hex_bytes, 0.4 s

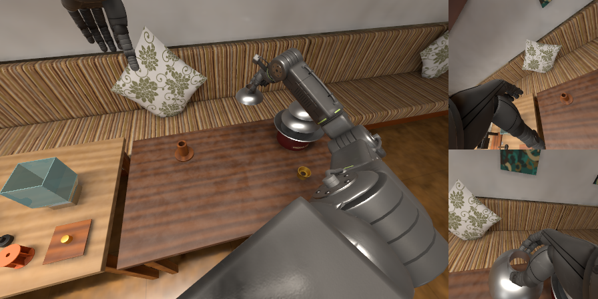R 108 376 631, -51 85 14, 29 1 96, 39, tips 12 13 104, 20 64 105, 5 65 105, -9 35 47, -19 35 43. L -170 124 314, 0 100 0, 58 0 -81, 81, tips 13 10 103, 18 -89 104, 3 -90 105, -11 -90 102, -24 -88 86. Camera 728, 0 77 64, 100 0 0

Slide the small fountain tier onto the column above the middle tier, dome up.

55C9D7483716801988B38800800800800800800800800800800800800800800800800800800800800800000800800800800800800800800800800800800800800800
